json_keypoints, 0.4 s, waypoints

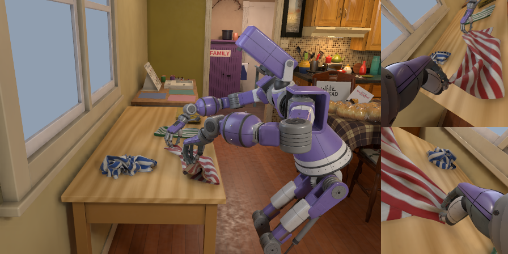R 584 -287 814, 6 5 -100, 78 62 8, 16, tips 16 35 122, 21 66 125, 4 68 125, -13 65 121. L 486 206 933, 7 -6 -100, -71 70 -9, 0, tips 15 -45 122, 21 -57 125, 4 -52 123, -13 -51 121. Base. Camera 517 1385 1450, -1 -95 -30, -100 1 2
{"right": {"points": [576.8, -292.6, 934.0, 569.9, -298.4, 812.9, 598.2, -275.8, 815.7], "thumb": [16.5, 35.5, 122.1], "index": [21.0, 65.9, 125.2], "middle": [3.9, 67.8, 124.9], "ring": [-12.7, 65.3, 121.3]}, "left": {"points": [477.5, 213.1, 1052.5, 478.4, 213.0, 932.1, 492.6, 199.0, 933.9], "thumb": [15.2, -45.1, 121.6], "index": [20.9, -57.0, 125.0], "middle": [4.3, -52.4, 123.1], "ring": [-12.7, -51.4, 121.3]}, "base": [0.0, 0.0, 0.000]}

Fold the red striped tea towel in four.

{"right": {"points": [576.6, -293.3, 928.6, 575.6, -294.4, 808.2, 591.1, -281.9, 809.6], "thumb": [16.4, 46.4, 119.9], "index": [20.1, 55.1, 122.6], "middle": [3.9, 61.3, 124.0], "ring": [-12.7, 59.5, 121.8]}, "left": {"points": [477.9, 212.7, 1052.8, 478.7, 212.7, 932.4, 492.9, 198.7, 934.1], "thumb": [16.6, -53.5, 118.5], "index": [20.3, -48.1, 121.9], "middle": [4.4, -52.3, 123.6], "ring": [-12.7, -52.2, 121.3]}, "base": [0.0, -0.1, 0.000]}
